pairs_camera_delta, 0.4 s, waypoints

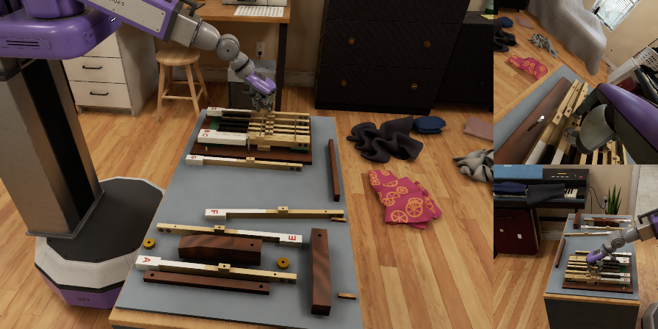R 57 -187 1186, 0 79 61, 99 7 -9, 3, tips 15 31 122, 15 64 122, 7 33 70, -8 28 64, -17 31 57. Base. Camera 663, 0 -79 -61

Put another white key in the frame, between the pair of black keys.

position x=+0 y=+8 z=+6 grip=-3 thumb thumb_x=+3 thumb_y=+21 thumb_z=-8 index index_x=+3 index_y=-20 index_z=-6 middle middle_x=+0 middle_y=+0 middle_z=+0 ring ring_x=+0 ring_y=+0 ring_z=-1 little little_x=+1 little_y=+0 little_z=+0 | base forward=+0 left=+0 turn_left=+0.0
